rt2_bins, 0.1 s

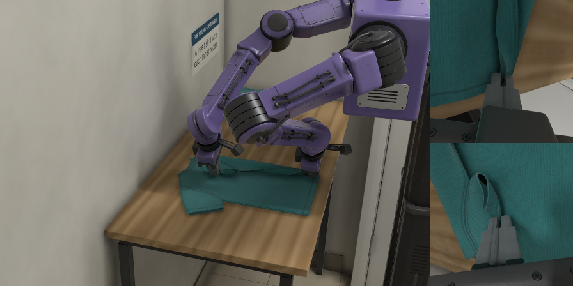R 464 21 26, -4 -44 -90, 7 90 -44, 4. L 188 -35 24, -4 -56 -83, -7 -82 56, 5. Base. Camera 144 1452 842, 20 -87 -45, -97 -22 1

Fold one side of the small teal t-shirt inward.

0 128 128 129 128 128 128 223 128 128 129 128 128 128 221 128 128 128
